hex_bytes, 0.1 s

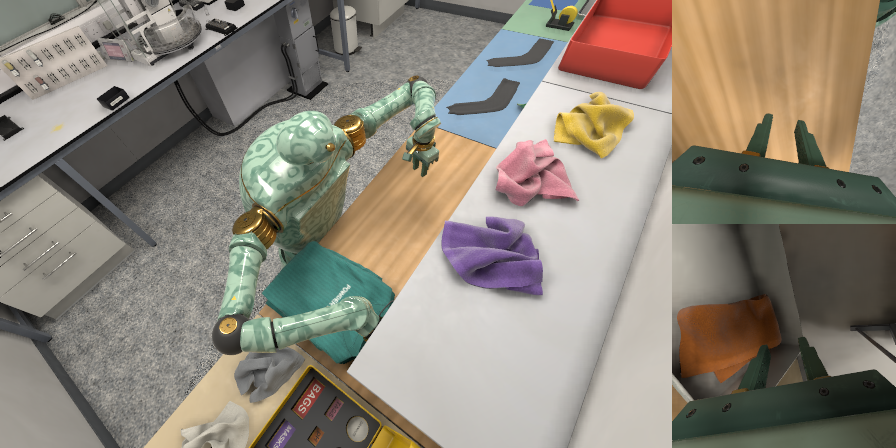R 92 892 163, 69 53 -50, 40 -85 -34, 40. L 190 904 822, 1 100 1, -55 -1 84, 32. Base. Camera 1054, -10 82 56, 99 12 0

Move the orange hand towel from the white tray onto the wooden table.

8028038C28317F487EA33800800800800800800B57800800800
